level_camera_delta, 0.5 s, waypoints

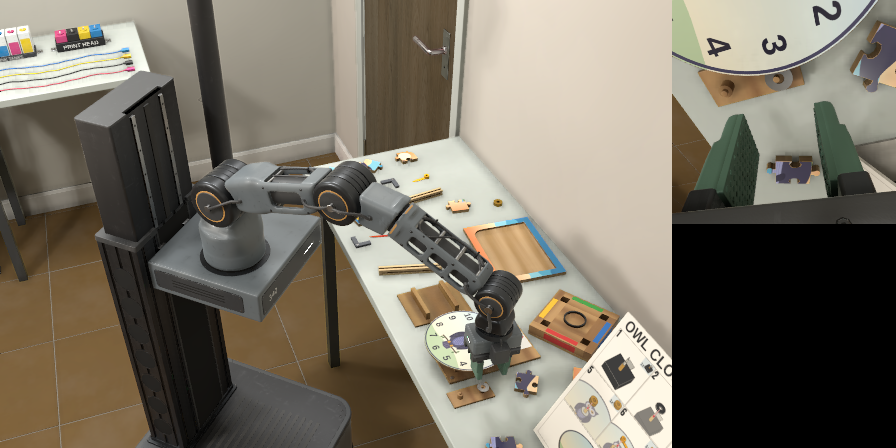R 260 1177 1053, 0 100 0, 98 0 21, 40. Base. Camera 1265, -2 61 79, 100 3 0

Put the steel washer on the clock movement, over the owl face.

R496560503 B500500500
